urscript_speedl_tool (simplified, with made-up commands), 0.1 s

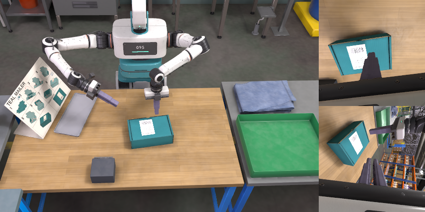R -210 1239 1141, 86 41 -30, 33 -90 -28, 8. L 13 1329 1167, 2 100 -10, 98 0 18, 0. Base. Camera 1491, 2 74 67, 100 -2 0

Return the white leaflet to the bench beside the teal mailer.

right: speedl(in_tool([-0.007, -0.022, -0.257, 0.22, -0.25, -0.19]), a=5)
right: rq_move(159)
left: speedl(in_tool([-0.004, 0.208, -0.025, 0.00, 0.00, 0.00]), a=5)
left: rq_move(175)
set_base([0.000, 0.000, 0.00])
